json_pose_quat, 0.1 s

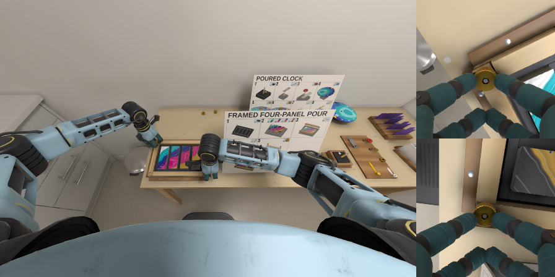R 333 -6 44, 0 -1 -100, 99 14 -1, 13, tips 18 -15 131, 19 14 130, -19 6 127, -19 -6 127. L 480 274 42, 0 -1 -100, -46 -89 1, 15, tips 19 15 130, 19 -16 131, -19 -6 127, -19 6 127. Base. Head 0 57. Camera 122 0 647, 54 0 -84, 0 -100 0
{"right": {"position": [0.333, -0.006, 0.044], "rotation": [0.000, 0.655, 0.756, -0.004], "gripper": 0.013, "thumb": [0.018, -0.015, 0.131], "index": [0.019, 0.014, 0.130], "middle": [-0.019, 0.006, 0.127], "ring": [-0.019, -0.006, 0.127]}, "left": {"position": [0.480, 0.274, 0.042], "rotation": [0.004, 0.972, -0.237, -0.002], "gripper": 0.015, "thumb": [0.019, 0.015, 0.130], "index": [0.019, -0.016, 0.131], "middle": [-0.019, -0.006, 0.127], "ring": [-0.019, 0.006, 0.127]}, "base": [0.000, 0.000, 0.000], "head": [0.001, 1.001]}

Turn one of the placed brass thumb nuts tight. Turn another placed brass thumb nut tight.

{"right": {"position": [0.322, -0.002, 0.043], "rotation": [0.002, 0.847, 0.531, -0.002], "gripper": 0.000, "thumb": [0.019, -0.009, 0.129], "index": [0.018, 0.010, 0.129], "middle": [-0.019, 0.008, 0.128], "ring": [-0.019, -0.008, 0.128]}, "left": {"position": [0.489, 0.282, 0.042], "rotation": [0.005, 0.848, -0.529, 0.002], "gripper": 0.000, "thumb": [0.019, 0.005, 0.126], "index": [0.019, 0.002, 0.124], "middle": [-0.019, 0.000, 0.125], "ring": [-0.019, 0.001, 0.125]}, "head": [0.004, 1.000]}
